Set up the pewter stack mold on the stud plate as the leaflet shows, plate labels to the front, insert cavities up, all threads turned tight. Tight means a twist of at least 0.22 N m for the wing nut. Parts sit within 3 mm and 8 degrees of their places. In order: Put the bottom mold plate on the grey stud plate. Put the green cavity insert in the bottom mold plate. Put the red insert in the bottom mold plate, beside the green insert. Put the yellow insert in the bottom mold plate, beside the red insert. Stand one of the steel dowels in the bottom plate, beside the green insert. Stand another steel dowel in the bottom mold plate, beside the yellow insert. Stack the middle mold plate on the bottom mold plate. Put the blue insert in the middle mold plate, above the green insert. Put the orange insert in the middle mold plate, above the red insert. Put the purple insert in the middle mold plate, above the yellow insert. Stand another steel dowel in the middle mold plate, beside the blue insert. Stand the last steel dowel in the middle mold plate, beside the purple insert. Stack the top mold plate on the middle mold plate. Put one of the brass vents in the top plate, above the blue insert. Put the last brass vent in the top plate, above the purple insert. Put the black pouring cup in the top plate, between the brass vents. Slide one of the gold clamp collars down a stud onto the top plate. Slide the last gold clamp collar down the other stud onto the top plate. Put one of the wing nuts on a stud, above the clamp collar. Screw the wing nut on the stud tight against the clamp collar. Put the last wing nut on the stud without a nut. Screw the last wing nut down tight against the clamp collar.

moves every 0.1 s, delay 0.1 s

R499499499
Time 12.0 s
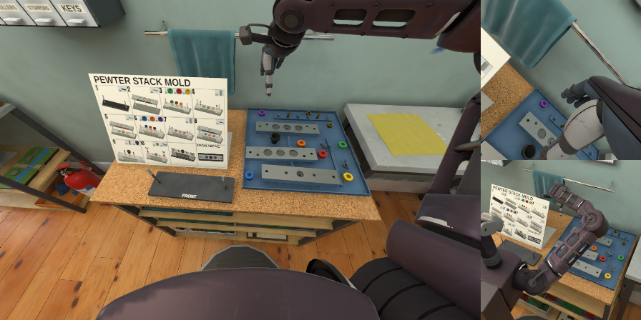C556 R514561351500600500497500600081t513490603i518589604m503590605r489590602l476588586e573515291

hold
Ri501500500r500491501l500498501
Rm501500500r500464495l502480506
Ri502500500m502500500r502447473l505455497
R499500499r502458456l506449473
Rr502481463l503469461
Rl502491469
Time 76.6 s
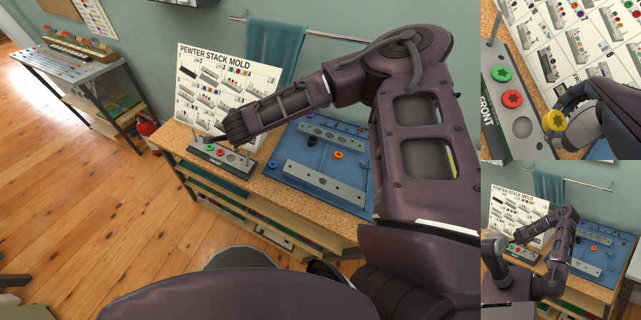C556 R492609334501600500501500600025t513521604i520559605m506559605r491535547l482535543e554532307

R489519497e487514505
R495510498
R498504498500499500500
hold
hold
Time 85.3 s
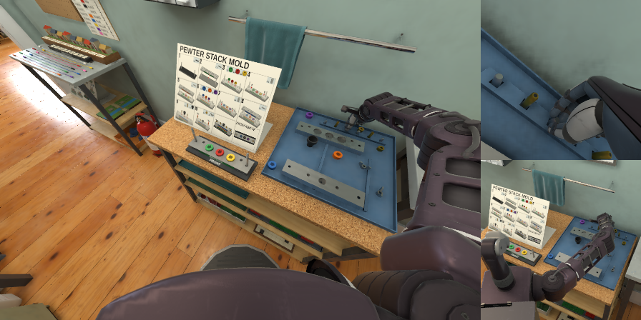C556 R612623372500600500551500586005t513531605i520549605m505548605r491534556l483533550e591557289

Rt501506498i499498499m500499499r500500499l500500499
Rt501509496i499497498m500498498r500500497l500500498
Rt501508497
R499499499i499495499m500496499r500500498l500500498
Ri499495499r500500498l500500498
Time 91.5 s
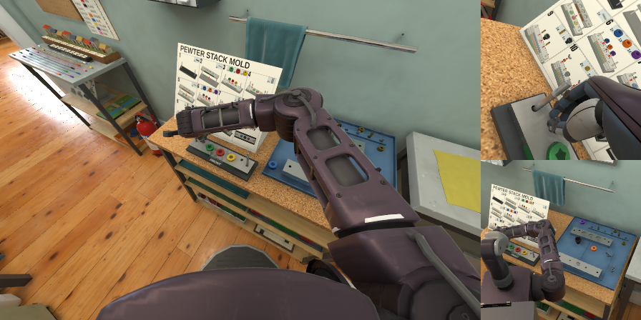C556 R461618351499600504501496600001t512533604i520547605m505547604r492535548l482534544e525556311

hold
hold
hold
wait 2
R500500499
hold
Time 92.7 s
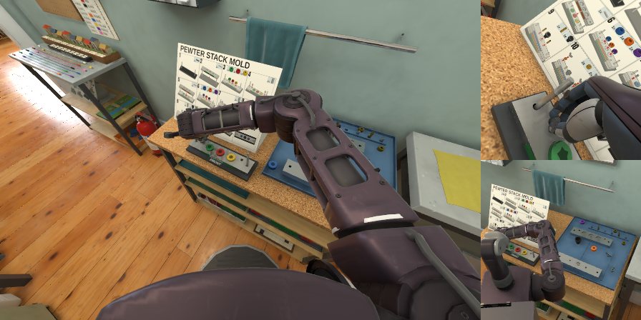C556 R461619351499600504501496600003t512532604i520548605m505548605r492535548l482534544e525557311

Rm500504500
Ri500503500m500503500
Rt500497500m500501500r500499502l500500501
Ri500501500r500498503
Rm500501501r500499505l500499505
Ri500501500
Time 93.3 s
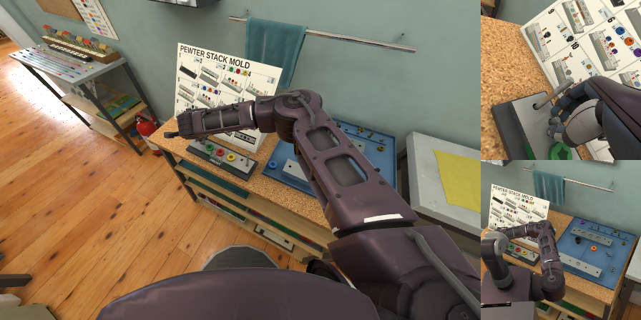C556 R461619351499600504501496600012t512527604i520552605m505552604r492534550l482534545e525557311

Rr500500503
hold
Rr500500502
R500497499
R503489499e503489501
R508480498t500498500i500501500m501501500
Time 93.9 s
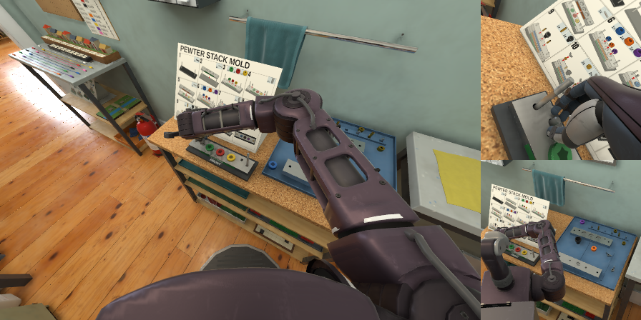C556 R461619351499600504501496600014t512526604i520553605m505553605r492534555l482533549e526557311

R521473497500502500500
R534471495499505500500m500501500e525455499
R544472494499506500500e530445495
R549473493499507500500e537458493
R551475494499507500500e542466490
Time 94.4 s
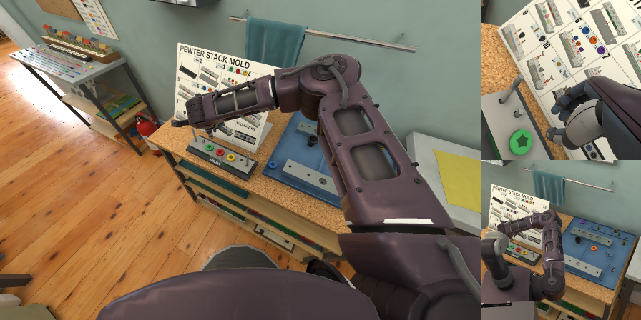C556 R474606350499600504506496600017t512524604i520554605m505554605r492534556l482533549e536540310

R552475496499507499500e540467487
R551476496499506499500e540474485
R551476496499507500500e542481483
R552476497499507500500e544485480
R552477498499507499500e541488479
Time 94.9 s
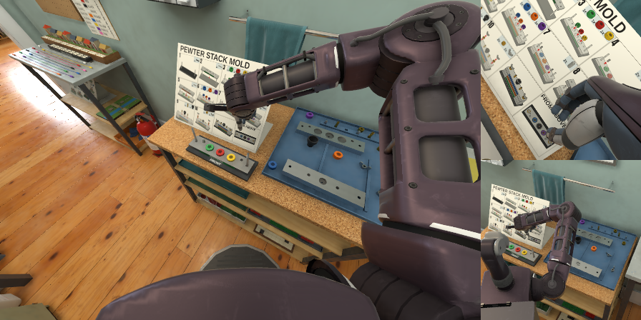C556 R500594347499600503518497598017t512524604i520554605m505554605r492534556l482533549e557526304

R553482499499507499500e542492477
R553488500499507500500e540498477
R554497501500507500500e539504477
R554505502500507499500e536510479
R554512503499507499500
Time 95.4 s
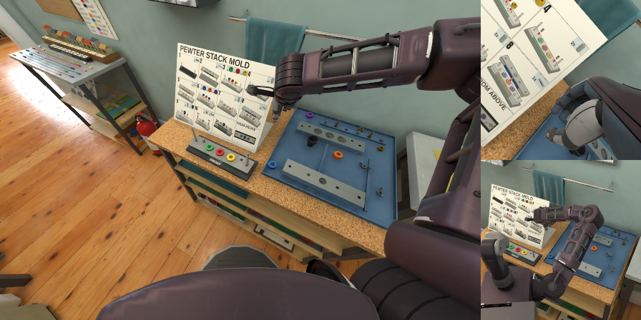C556 R528586347499600502530498595017t512524604i520554605m505554605r492534556l482533549e578523292

R553514504499507500500
R552515505500507500500
R553515506500507499500
R553516506500507499500
R552516507500507500500e520521482
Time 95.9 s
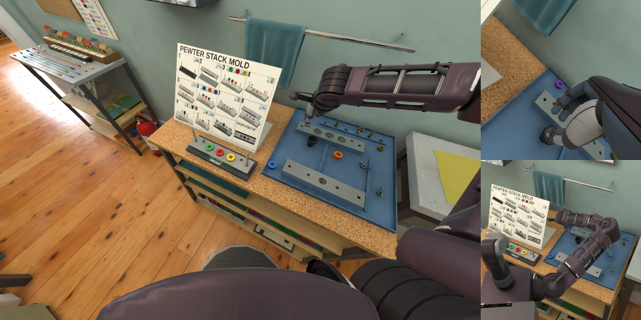C556 R556594350499600501541499591017t512524604i520554605m505554605r492534556l482533549e594532282

R552516508500508500500e516523486
R552516509500507499500e513522488
R552517510500507499500e509519492
R551518511500507500500
R551518512500507500500
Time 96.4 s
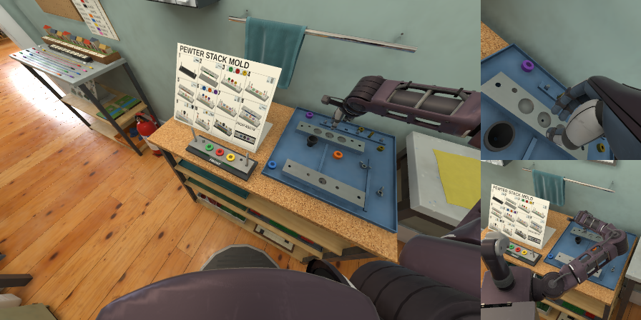C556 R583602354500600501552500585017t512524604i520554605m505554605r492534556l482533549e601542275

R551517512500507500500
R550517513500507499500
R548517514501507499500
R543516514501506499500e489509517
R536514512500505499500
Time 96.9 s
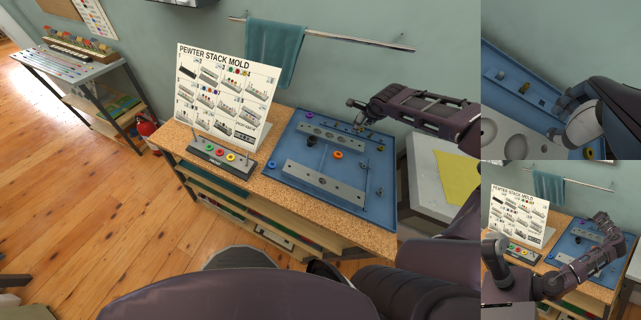C556 R610612361499600500563501578017t512524604i520554605m505554605r492534556l482533549e600549277

R526509510500504499500
R517506506
R508502504501501500500
hold
hold
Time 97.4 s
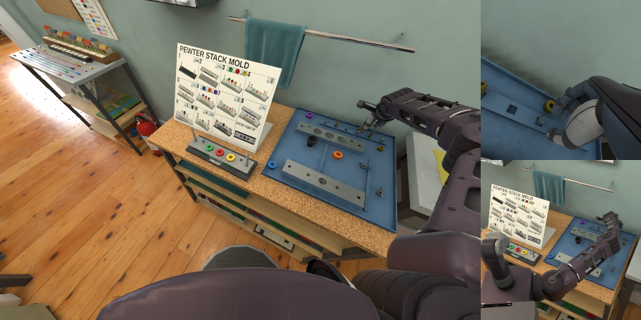C556 R623617365499600499567501574017t512524604i520554605m505554605r492534556l482533549e595553284

R498499499
hold
R498503501
R496509504
R495513505
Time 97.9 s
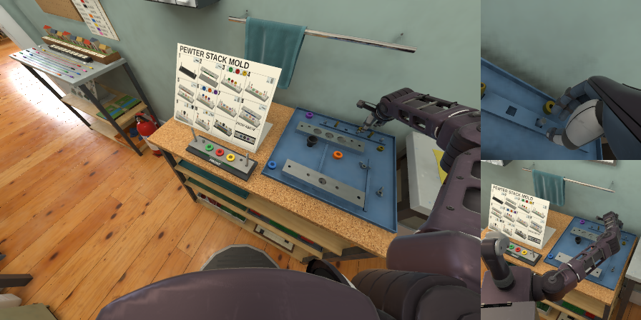C556 R623618366500600500567500574017t512524604i520554605m505554605r492534556l482533549e595554284

R496513502
R498509500
hold
hold
hold
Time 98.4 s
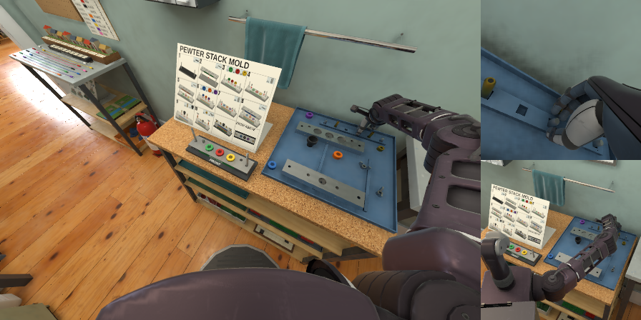C556 R622623367500600500567501574017t512524604i520554605m505554605r492534556l482533549e593557287

Rt501505500i499496500m500495500
hold
Rt500505500i500496500m500494500
Rt500504500i500496500m500494500
Rt500504500i500496500m500494500
Rt500504500i500495500m500494499
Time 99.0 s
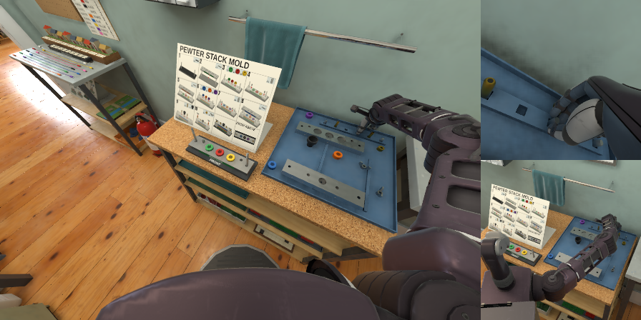C556 R622623367500600500567500574006t513530604i520549605m505547606r492534556l482533549e593557287

Rt500502500i500499500m500498499
Rt501507498i499498499m500498498r500500499
Rt501509497m500498498r500500497l501500498
Rt501510496i499495498m500496498
Rt500508497
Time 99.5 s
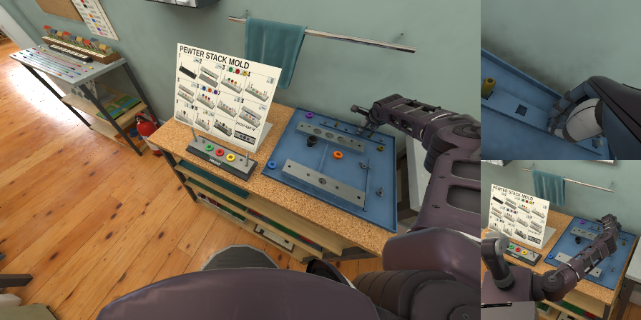C556 R622623367500600500567500574002t513531605i520548606m505545605r492534554l482533549e593557287

Rt500507498i499493498r500500498l500500498
Rt500504499i499494498m500499500r500500498
Rt500505499r500500498l500500498
Rr500501498l500501499
hold
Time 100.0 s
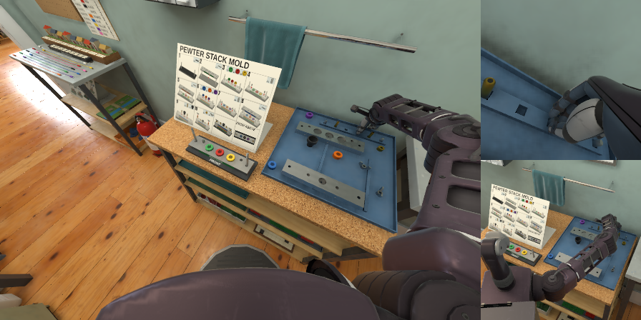C556 R622623367500600500567500574001t513532605i521547605m505543605r492534551l482533546e593557287

hold
hold
R498499499
hold
hold
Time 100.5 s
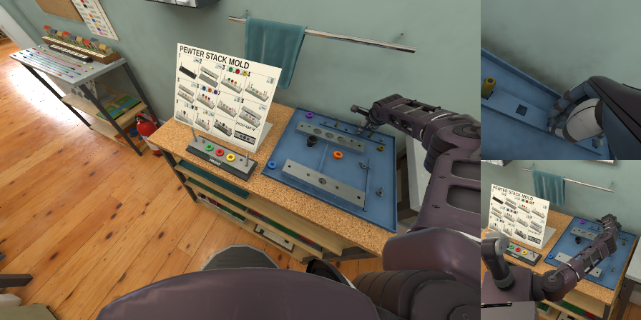C556 R622623367500600500567500574001t512532605i521547605m505543605r492535550l482534545e593557287

hold
R499487499t501506498m500500501
R496476498
R487469495501499499500
R477469492500497499500
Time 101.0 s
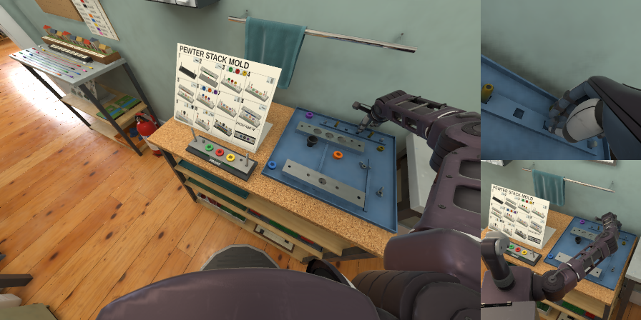C556 R621619367500600500567500574001t512532605i521547605m505543606r492535550l482534545e594554285

R463474488500495500500e513480481
R451480484500494501500t502507498m500499499e511481483
R445485482500493500500t502508498i498494498m500498499
R443486482500492500500t502508497r499501499l500500499
R443487482500492500500
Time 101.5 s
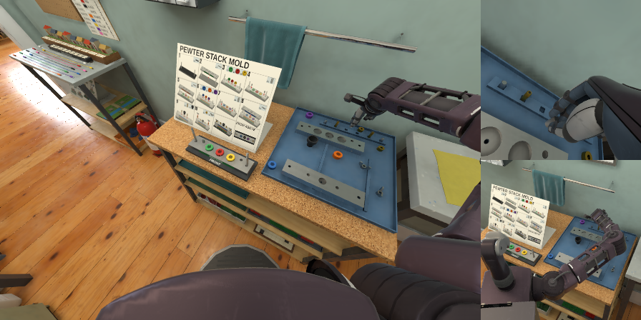C556 R602607361501600501561499579001t513532605i521547605m505543606r492535550l482534545e600545277

R444488482500493501500m500499499r500501499
R443489483500493501500r500500499e496492504
R442489483500493500500e494491507
R442491482500492500500e491490510
R443492482500492500500
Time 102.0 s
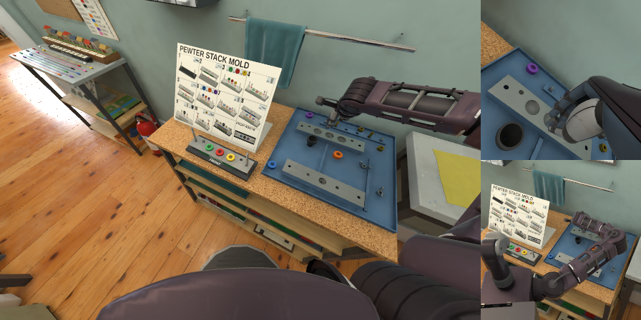C556 R573601353501600502550498587000t513532604i520548606m505543605r491535549l482534544e600541277

R443492482500493500500
R442492483499493500500
R441493482499492500500e475483523
R441494482500492500500e468472523
R443495482501493500500e461469523
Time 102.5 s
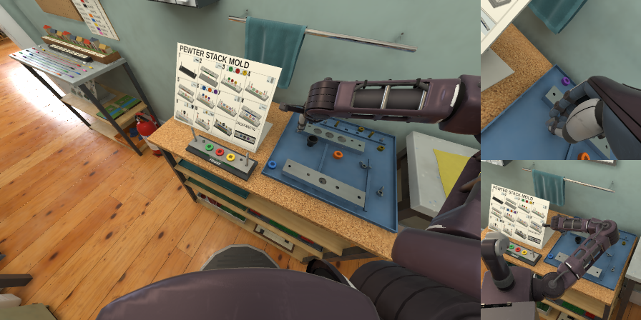C556 R544597344501600503538497592000t513532604i520548606m505543605r491535548l482534544e591535286

R443496482500493500500e458469521
R444496482500492500500e453471519
R443497482500492500500e450475517
R445499483500493500500e448479514
R449503484500494500500e449485511
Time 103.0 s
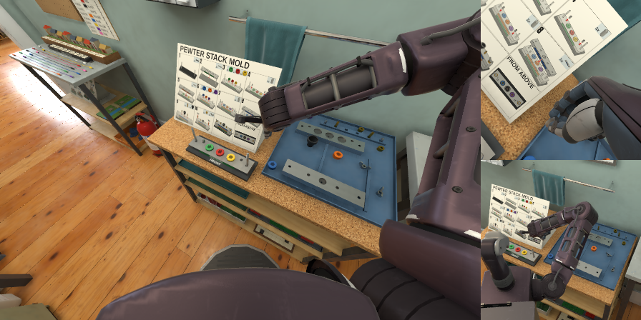C556 R515595335501600504525496597000t513532604i520548606m505543605r491535548l482534544e568520297

R461514488500495500500e459499512
R475526492500497500500e472514514
R488536496500498500500e482525516
R495540498t500505499i499494498m500500501e488529515
R499534499r500500501e492525511
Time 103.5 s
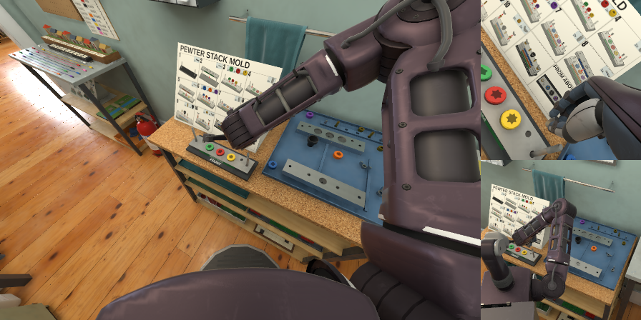C556 R498604330501600504518496598000t513532604i520548606m505543605r491535548l482534544e549522304

R499523499
R499511499t501506498m500500499
Rl500500501
hold
Rm500499500
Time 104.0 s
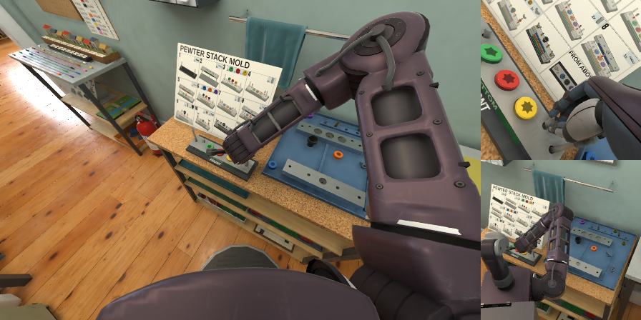C556 R498615330501600504518496598001t513532604i521547606m505543605r491535549l482534545e546530307

hold
hold
R500500499500500501500
R500501499
hold
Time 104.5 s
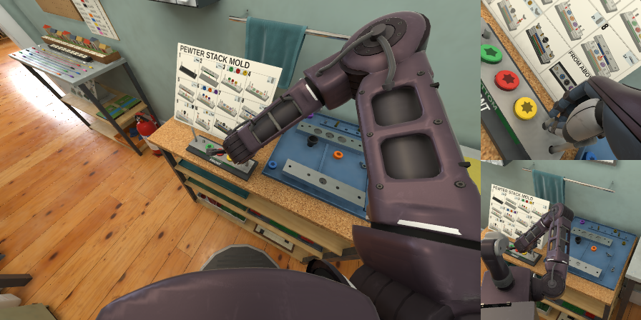C556 R498615330501600504518496598001t513532604i521547606m505543606r491535549l482534545e546530307

R500501499
R499502499
R499503499
R499503499
R499502499
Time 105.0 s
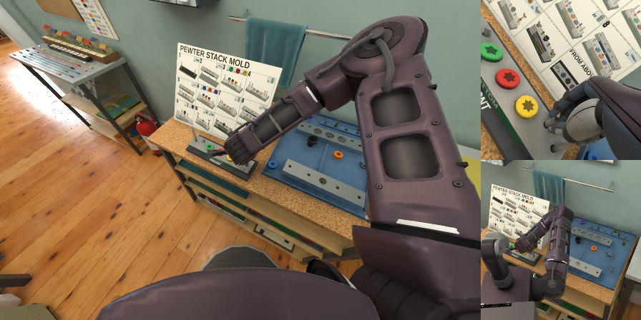C556 R498616330500600504518496598001t513532604i521547606m505543606r491535549l482534545e547531308

R499502499
R499503499
R500503499
R500502499
R499502499t502505499r500500501
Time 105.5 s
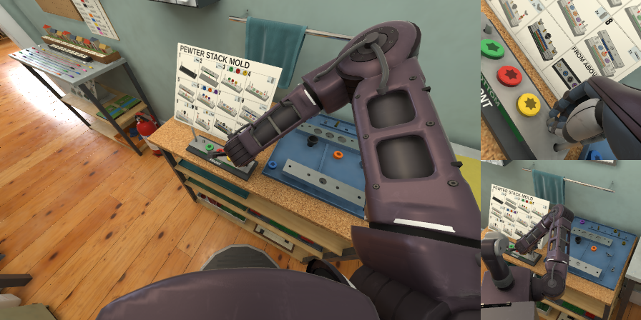C556 R498618330500600504518496598001t513532604i521547606m505543606r491535549l482534545e546532308

R499502499
hold
hold
hold
hold
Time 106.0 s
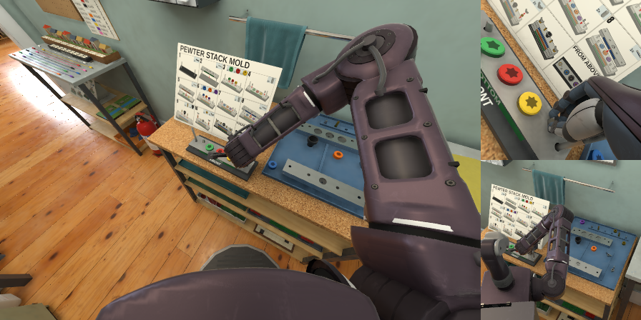C556 R498619329500600504518496598001t513532605i521547606m505543606r491535550l482534545e546533308

R499500500
hold
hold
hold
Rt501503499i499497499
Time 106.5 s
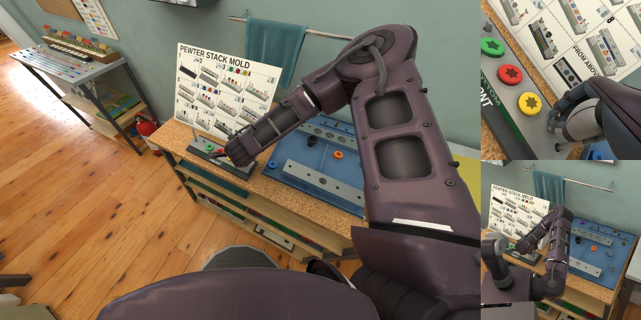C556 R498619330500600504518496598001t513532605i521547606m505543606r491535550l482534545e546533308

Rt500499500i500499500
Rt500498500i500502500m500502500
Rt500496500i500504500m500505500
Rt500494500i500507500m500511500r500500501l500500501
Rt500496500i499506500m500510500r500499503
Ri499502500m500505500r500498503l500500501
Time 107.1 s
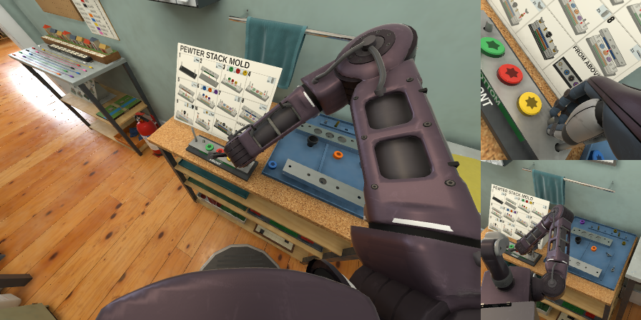C556 R498619330500600504518496598010t513527605i521552606m505548605r491535551l482534546e546533308

Rr500499503l500500501
Ri500498500l500500501
Rr500500502l500500501
Rl500500501
Rl500500501
Rl501499502
Rl501499502
Re506507501
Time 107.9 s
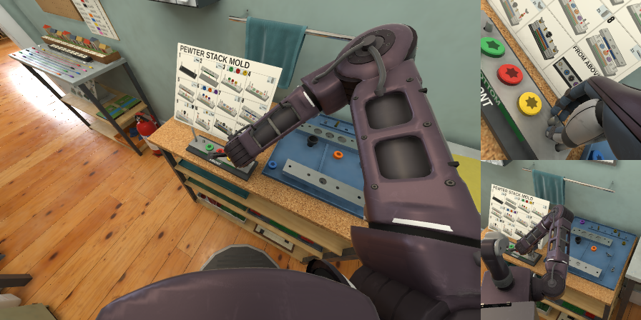C556 R498619330500600504518496598015t513525605i520553606m505553605r492534555l481534548e546533308

Re513518502
Re517525502
Re512519501
R500500499
hold
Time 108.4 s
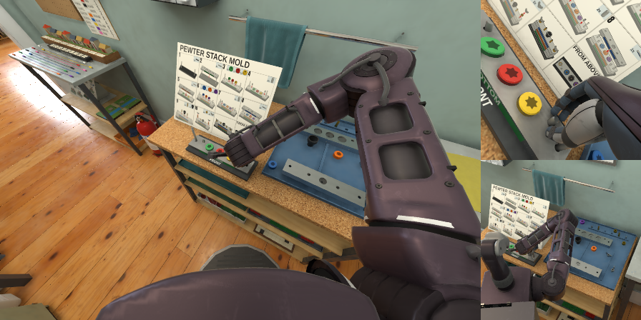C556 R498618330500600504518496598015t513525605i520553606m505553605r492534556l482533550e552540309

hold
R499489499e497485498
R499476499t500495500i500505500m500505500e496470495
R499461499t500483500i500517500m500517500e494451488
R501452500t500477500i500524500m500524500e494441480
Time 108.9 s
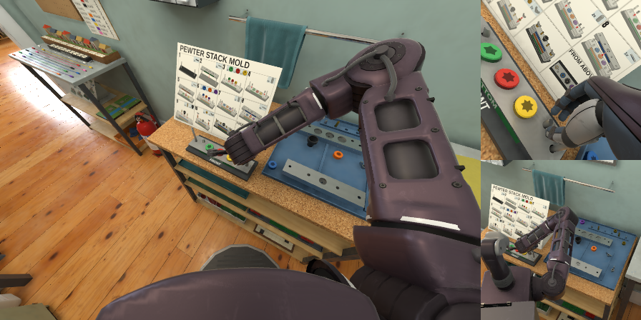C556 R498614330500600504518496598017t513524605i520554606m505554605r492534556l482533550e551535308

R507454502499501500500e505450478
R517462505499502500500e519468480
R532475511499504500500e534487483
R545484516499505500500e546499483
R552491518499505500500e548505482
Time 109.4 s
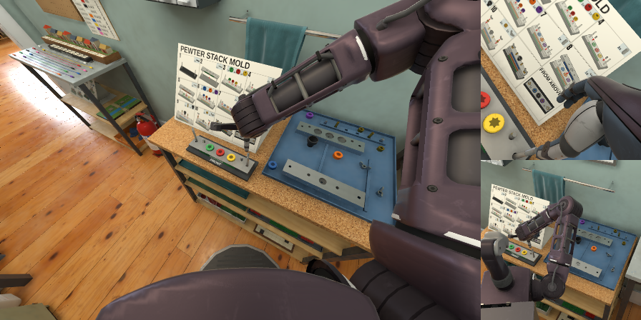C556 R506595332500600503521497598063t513502605i520577606m505578605r492534556l482533550e558515299

R554495518500505499500e545508481
R553501518500506499500e542516483
R553507519500506500500e542525484
R554512519499506500500e540530484
R553513518499506500500e535532484
